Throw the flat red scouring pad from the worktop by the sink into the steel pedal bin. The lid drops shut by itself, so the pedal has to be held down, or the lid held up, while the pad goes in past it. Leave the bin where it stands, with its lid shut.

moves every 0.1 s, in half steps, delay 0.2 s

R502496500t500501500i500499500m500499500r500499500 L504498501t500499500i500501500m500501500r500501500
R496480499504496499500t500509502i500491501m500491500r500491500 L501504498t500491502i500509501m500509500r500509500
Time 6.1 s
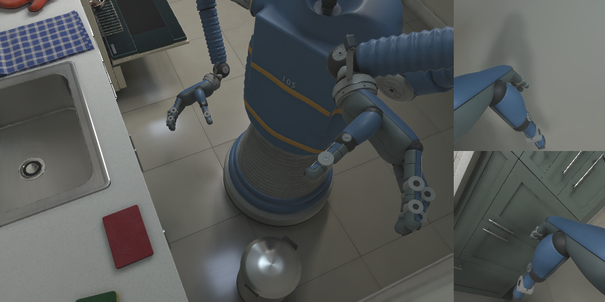C560 R467838486501517402402518502154t526483696i537667699m507668700r478668694e481742612 L566649314449513415414500551153t526517696i537333699m507332700r478331694e661600367

R485452498510488498500t500510502i500487501m500488500r500488500 L498512492504498501500t500490501i500513501m500512500r500512500
R476426496514480497500t500508501i500494500m500488500r500489500e405392499 L494520485507498502500t500492501i500506500m500512500r500512500
R474416494516476496500t500505500i500496500m500495500r500495500e397372493 L492524484507498502500t500495500i500504500m500505500r500505500
R476414494514474499500t500503500m500497500r500497500e398370478 L494524485506498500500m500501500r500503500
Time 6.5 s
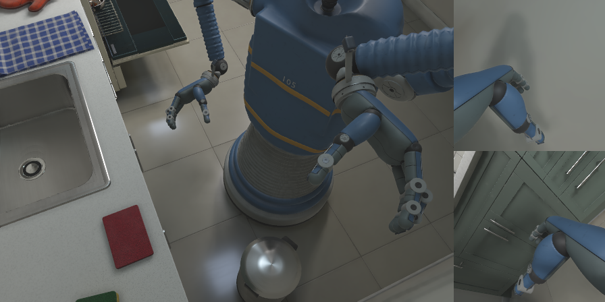C560 R466834486505521402402519499139t526492698i537655700m507657700r478658694e477738612 L565650313450514415414499551138t527508698i537345700m507343700r478342694e660600366

R480424493510478500500t500499500m500499500e405382468 L498520490506498500500t499500500m500501500r500501500
R485438491506482500500t500505501i500496501m500497500e415408455 L500516492t500496500i500502500m500502500
R488450493504488499500t499500500i500499500m500499500e420426446 L500512494504498501500t500499500i500501500m500501500
R488454495502490501500t500505500i500497500m500499500 L500512494t500499500
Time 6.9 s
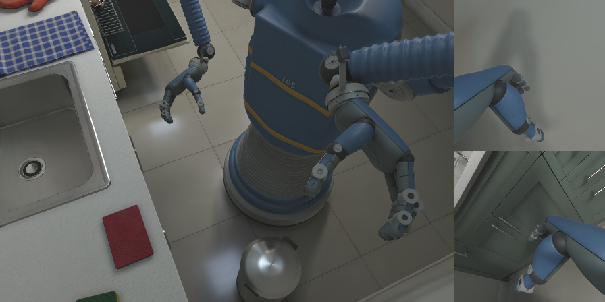C560 R462820485520531407403523487133t527494698i537653700m507653700r478654694e457713608 L563655310451517414413497549132t526505698i537347700m507346700r478346694e656601364

R488454495502490500500t500510501i500495500m500498500 L499510494504500501500
R490456492502488500500t500500499i500502500m500501500 L499512494504500501500
R489454490502488500500t500496499 L500514494504500501500
R487448491504488501500 L500518494504498501500
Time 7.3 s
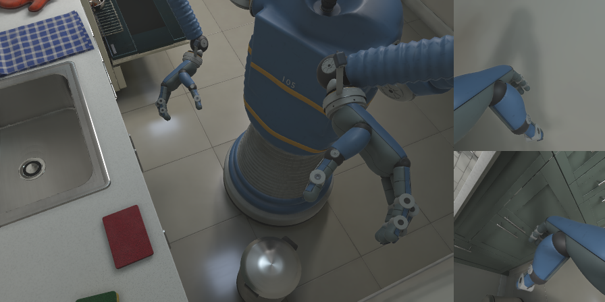C560 R460812484527535410405524481121t526503699i537648700m507651700r478654694e439698593 L563658309452518414412495548129t526503698i537348700m507347700r478346694e655601362

R486444493504486501500 L498518492506498500500
R484442494504486501500 L498518492
R485442491504486499500 L498520492506500500500
R483432490504484501500 L498526492506500500500
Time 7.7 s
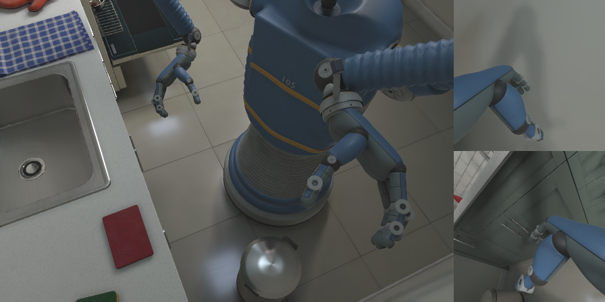C560 R458804483534539414407525475129t526497698i537653700m507653700r478654694e424684569 L562661308453521414412493546129t526503698i537348700m507347700r478346694e653602361

R481418488505482503500 L498530490509498502500
R478408485507480502500 L496534491509496502500
R477398483507478502500 L496538491509496502500
R477392481507478502500 L496542491511498501500
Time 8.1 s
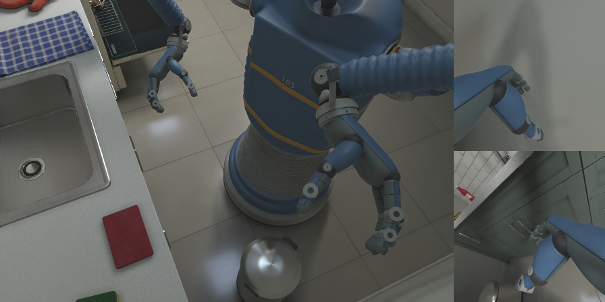C560 R455792482542543420409526467129t526497698i537653700m507653700r478654694e419665548 L561667306454524414411491545129t526503698i537348700m507347700r478346694e650603359

R478384479505476505500 L498546490511498501500
R480376476506476507500 L500550492513498503500
R481372472504478507500 L499552494513498503500
R483370471504480509500 L499552494513496503500e476522471
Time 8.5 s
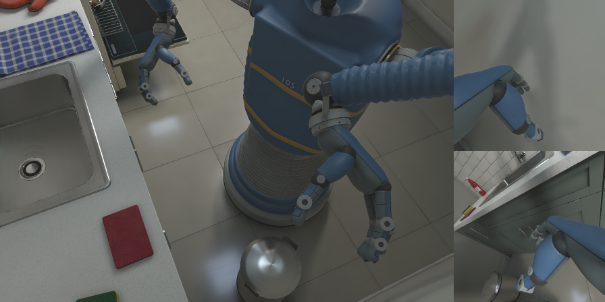C560 R452773479551550430414527456130t526497698i537653700m507653700r478654694e426639524 L560675304456529415410487542129t526503698i537348700m507347700r478346694e646605356

R486372468502480510500 L499552496511496501500e474522469
R487370466502480510500 L500552498511498501500
R492372461500482510500 L502554500511498501500
R496372458499486513500 L502554501511498501500
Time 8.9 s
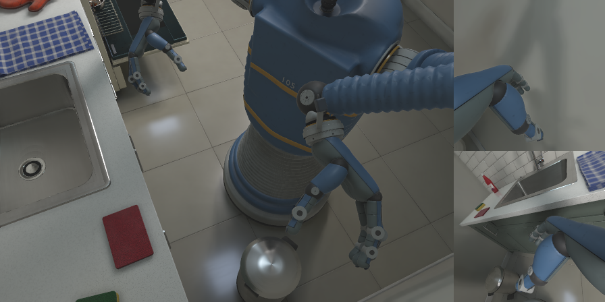C560 R449750474556556440419524447130t526497698i537653700m507653700r478654694e446614505 L559686303459534416409483538129t526503698i537348700m507347700r478346694e641608351

R502376450499488513500 L505554503513498501500e477510489
R504380443497488513500 L503552503511498501500e472496503
R509390430498490515500 L503552505511498501500e472496505
R508400418496492517500 L504554507513496501500e475508492
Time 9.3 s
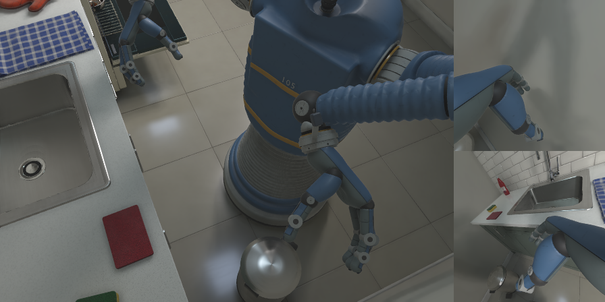C560 R448729466557562446422519440130t526497698i537653700m507653700r478654694e472597493 L559697303460539417408480535129t526503698i537348700m507347700r478346694e637611348

R509418403496494517500 L504552509513496501500
R506434391494496518500 L506552507511496501500
R504454384495498520500e593498458 L506552509511498501500
R501466380493502522500e584502465 L507552511511498501500
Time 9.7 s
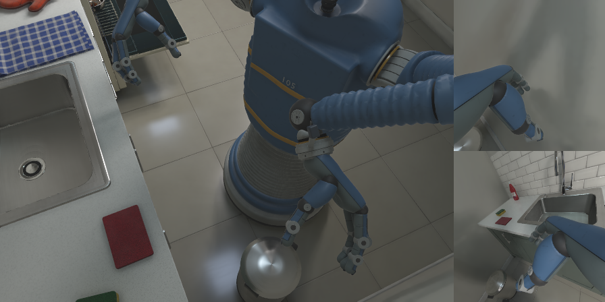C560 R449713451553568450424511436130t526497698i537653700m507653700r478654694e499590482 L559707304462544418408477531129t526503698i537348700m507347700r478346694e632611347

R503478380493504522500e581510459 L507552513511498501500
R503486380492506525500e570506474 L507550513511498501500
R504496377492508527500e554496503 L507552513511498501500
R507500379492510527500e540486527 L508550515509498502500
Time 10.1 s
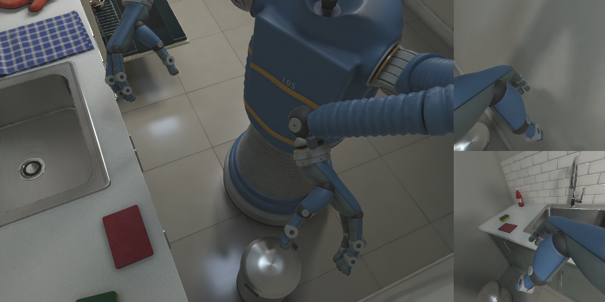C560 R449708428543574449423501436130t526497698i537653700m507653700r478654694e517591474 L560717306463548420407474527129t526503698i537348700m507347700r478346694e628615344

R509504380493512529500e531488523 L508550516509498502500
R512506382493514531500e530498505 L506550517509496502500
R513508379492516533500e539512476 L508550516510496500500
R516514381493518531500e553530448 L508550516510498500500
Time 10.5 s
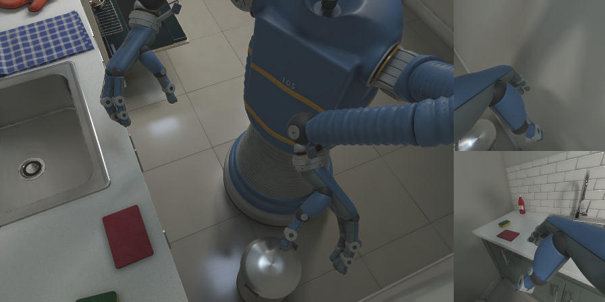C560 R450710405528579446422486440130t526497698i537653700m507653700r478654694e526589476 L562728308464551422407471524129t526503698i537348700m507347700r478346694e625619340

R516516391493518529500e546534443 L508544515508498500500
R515514403494516526500e522526455 L505534513507498502500
R514512414494514524500e498516467 L505528513
R511512421496514524500e483514471 L503522514504500501500
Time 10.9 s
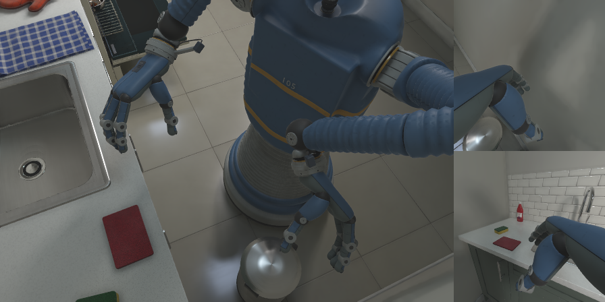C560 R451714383507581442420470449130t526497698i537653700m507653700r478654694e536593470 L564738310465555424407470521129t526503698i537348700m507347700r478346694e622624337

R514514424495514522500e474516469 L505522511506500499500
R514514424495514522500e467518465 L504520509
R516514424495516522500e459522459 L504520509504498501500
R516516422497516521500e451526452 L505520511504498501500
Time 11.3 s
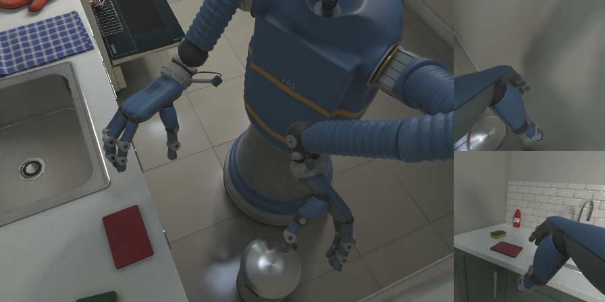C560 R452718369489580441420457457130t526497698i537653700m507653700r478654694e537596465 L564743312465557426407469519129t526503698i537348700m507347700r478346694e620626335

R515516428497516519500e446530450 L505520511
R514516439498514517500e445532452 L505518511504500501500
R508512457497510513500e451528461 L502514510
R505504478e463518476
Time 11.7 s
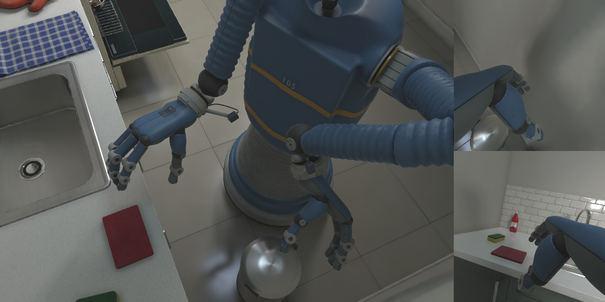C560 R454721355471576442423445467130t526497698i537653700m507653700r478654694e533600457 L565747314466559427407468517129t526503698i537348700m507347700r478346694e618629334

R501498496498500500500e475508490
hold
hold
hold
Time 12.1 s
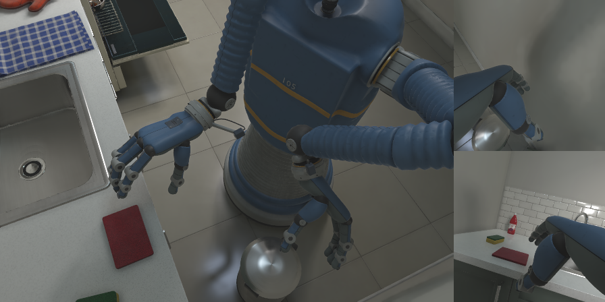C560 R455722350465574443424442471130t526497698i537653700m507653700r478654694e528603453 L565749314466559427407467517129t526503698i537348700m507347700r478346694e618630333

hold
hold
R501494504 L501494504
hold
hold
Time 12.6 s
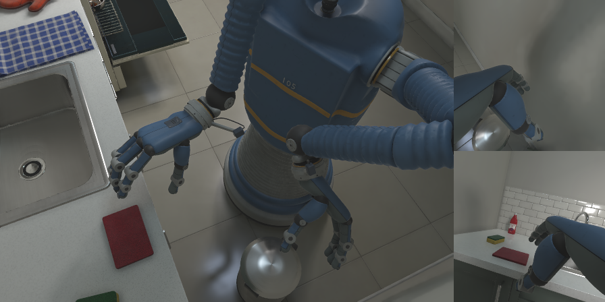C560 R455722350466574443424442470130t526497698i537653700m507653700r478654694e527603453 L566749314466559427407467517129t526503698i537348700m507347700r478346694e618630333

hold
hold
R500506492503498503500e480512484 L500522515502500501500
R503516481506498507500e461520475 L503550528503500505500
R505526470509496510500e451528467 L504580542506498507500
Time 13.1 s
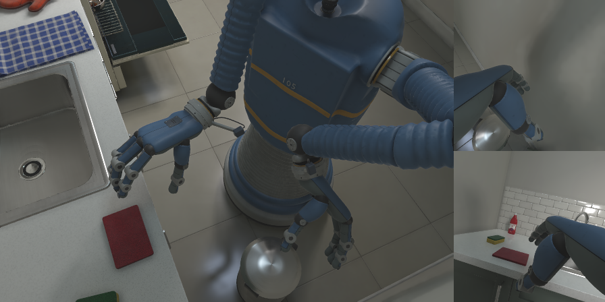C560 R455722350466574443424442470130t526497698i537653700m507653700r478654694e527603453 L566748314466559427407467517129t526503698i537348700m507347700r478346694e619630333

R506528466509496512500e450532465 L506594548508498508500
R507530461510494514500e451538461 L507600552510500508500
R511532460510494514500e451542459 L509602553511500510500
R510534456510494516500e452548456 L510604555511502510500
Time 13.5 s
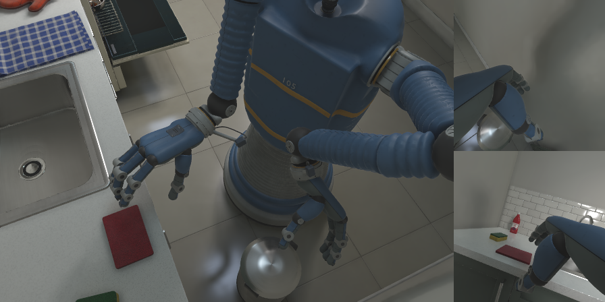C560 R455726345463575446428439466130t526497698i537653700m507653700r478654694e521606449 L566761320464560429408463515129t526503698i537348700m507347700r478346694e610638329

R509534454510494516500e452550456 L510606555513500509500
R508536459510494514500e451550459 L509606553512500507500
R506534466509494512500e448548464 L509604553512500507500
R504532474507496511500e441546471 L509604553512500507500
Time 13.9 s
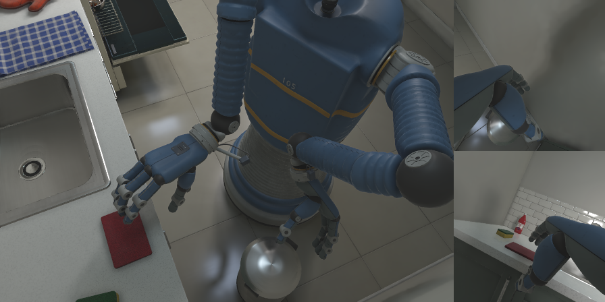C560 R457733337456575450436435459130t526497698i537653700m507653700r478654694e514613443 L567781330460561432411456514129t526503698i537348700m507347700r478346694e600654325

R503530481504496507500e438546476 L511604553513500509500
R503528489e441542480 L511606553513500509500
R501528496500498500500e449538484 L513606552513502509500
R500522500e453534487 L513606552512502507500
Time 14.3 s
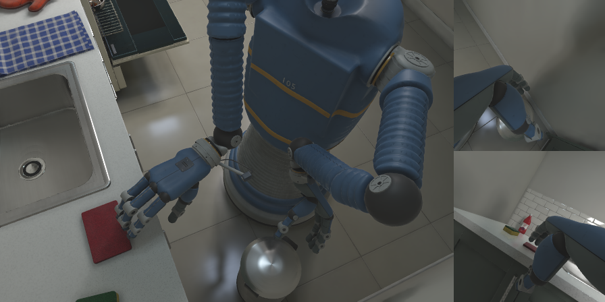C560 R457740331452574454442433454130t526497698i537653700m507653700r478654694e505621437 L568801339456562435414450510129t526503698i537348700m507347700r478346694e591673323

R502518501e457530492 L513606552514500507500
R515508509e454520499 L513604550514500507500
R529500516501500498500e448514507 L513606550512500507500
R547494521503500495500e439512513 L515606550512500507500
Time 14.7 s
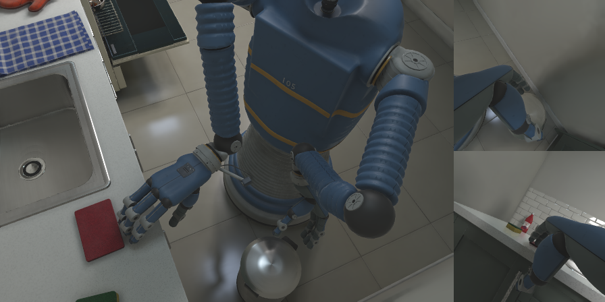C560 R458745330452574454442433453130t526497698i537653700m507653700r478654694e497626435 L570822349452563438417444508129t526503698i537348700m507347700r478346694e587694323

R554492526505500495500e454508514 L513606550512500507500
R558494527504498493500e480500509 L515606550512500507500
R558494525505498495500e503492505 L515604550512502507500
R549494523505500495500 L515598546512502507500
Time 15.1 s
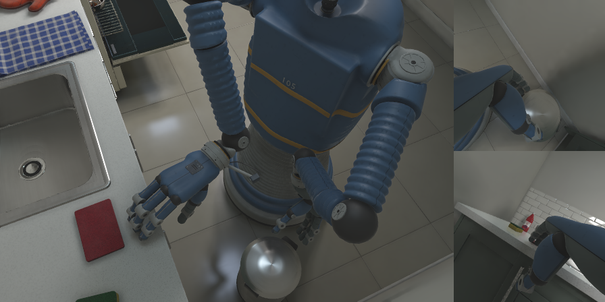C560 R465744334453576455441435452130t526497698i537653700m507653700r478654694e489627438 L572842358449563442421439504129t526503698i537348700m507347700r478346694e586714326

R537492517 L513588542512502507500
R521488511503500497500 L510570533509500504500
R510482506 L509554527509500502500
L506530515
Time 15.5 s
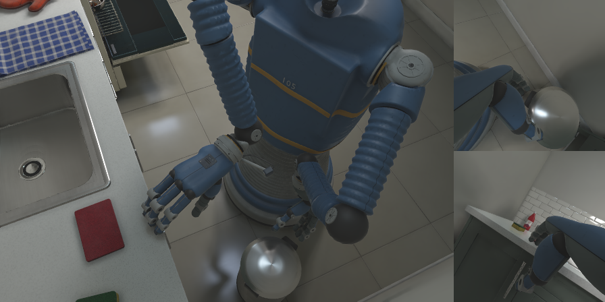C560 R474744338455578457439438451130t526497698i537653700m507653700r478654694e490625439 L574861366445563445424434501129t526503698i537348700m507347700r478346694e588732331

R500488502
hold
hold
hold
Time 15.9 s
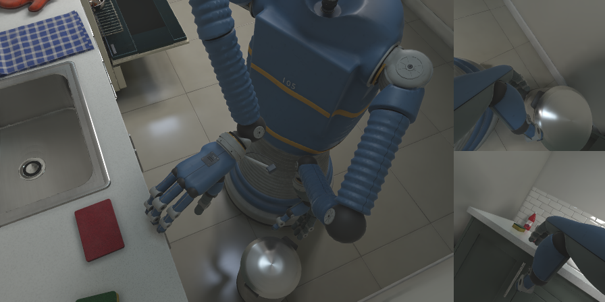C560 R475742338456579458439439450130t526497698i537653700m507653700r478654694e491623440 L575869370444563447426433499129t526503698i537348700m507347700r478346694e589738333

R479484516495504495500
R458468529492510492500
R434452541486516487500
R427448547485516483500
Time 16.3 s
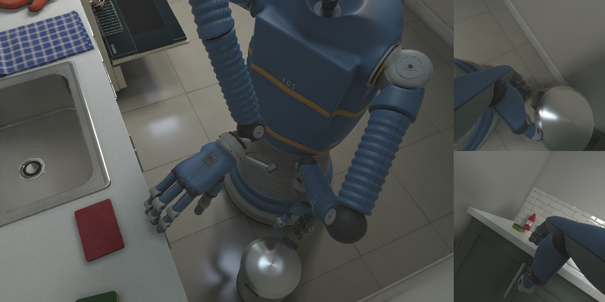C560 R475741338456579457438439450130t526497698i537653700m507653700r478654694e490623441 L575869370444564447425434498129t526503698i537348700m507347700r478346694e589737332

R427448547485518483500
R433450544486516485500 L500498502
R445458536489514488500
R455468528492512492500
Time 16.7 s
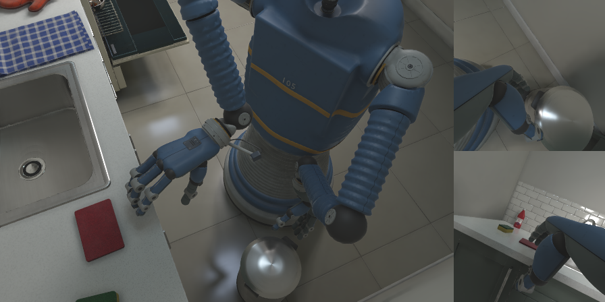C560 R462733346459579454428441463130t526497698i537653700m507653700r478654694e480617451 L575869370444564447425434498129t526503698i537348700m507347700r478346694e589737332

R473480517
hold
hold
hold
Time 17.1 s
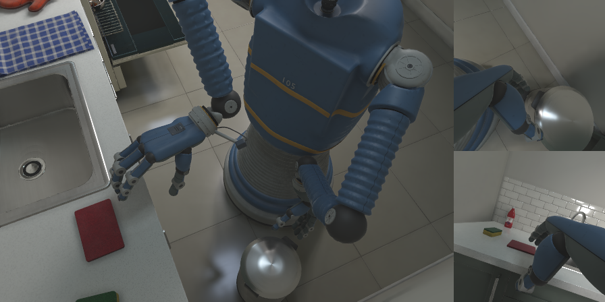C560 R454727351461579452422445471130t526497698i537653700m507653700r478654694e474614460 L575869370444564447425434498129t526503698i537348700m507347700r478346694e589737332

R494506491504500501500t500495500i500504500m500504500r500504500
R484516477511496501500t500488499i500511500m500513500r500511500e489522482
R475528465516494504500t500487498i500511499m500514500
R471532460518492506500i500507499r500510500
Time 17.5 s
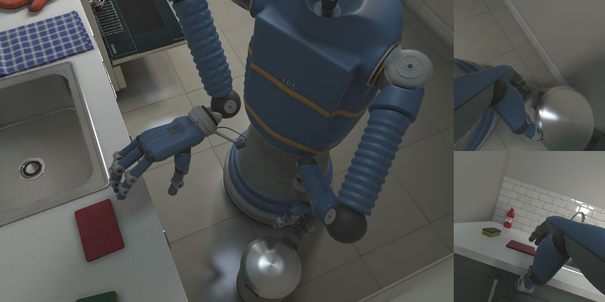C560 R453727350461579453422444471133t526496698i537654700m507654700r478654694e475614459 L575869370444564447425434498129t526503698i537348700m507347700r478346694e589737332

R471534458518492506500i500503499
R473534457520492505500
R476534463518492506500
R478530468514492505500i500501500
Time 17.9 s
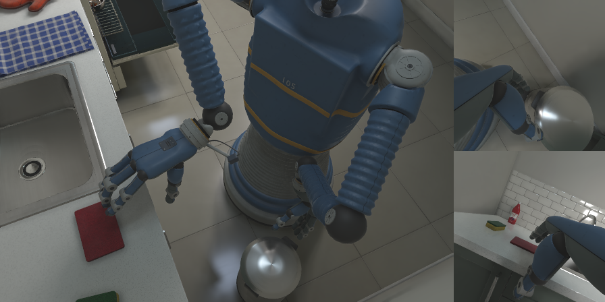C560 R448733343460583461425446462154t526483696i537666699m507668700r478668694e474618455 L575869370444564447425434498129t526503698i537348700m507347700r478346694e589737332

R483530480507494502500
R484530487502496501500
R488526495
R495522497
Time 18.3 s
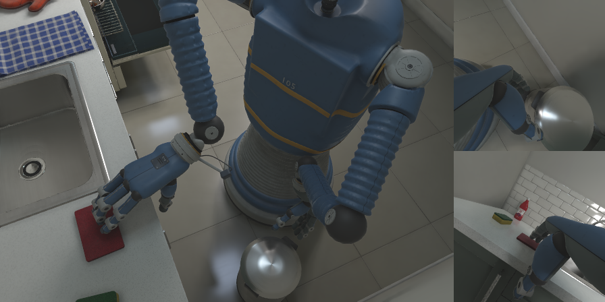C560 R444740337460586469428449453154t526483696i537668698m507668700r478669694e474622450 L575869370444564447425434498129t526503698i537348700m507347700r478346694e589737332

R512512505497500503500
R531508515
R551506524497500505500
R565506529497500505500
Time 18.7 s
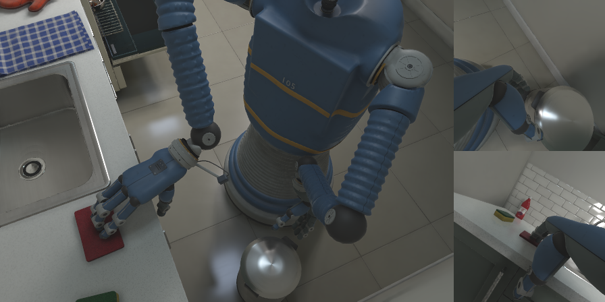C560 R443744336459586468429448452154t526483696i537668698m507668699r478669694e474625448 L575869370444564447425434498129t526503698i537348700m507347700r478346694e589737333

R572508532497500505500m500498500e527508477
R570508532497500505500
R570508534497500505500m500497500
R570508532497500505500i500498501m500497501
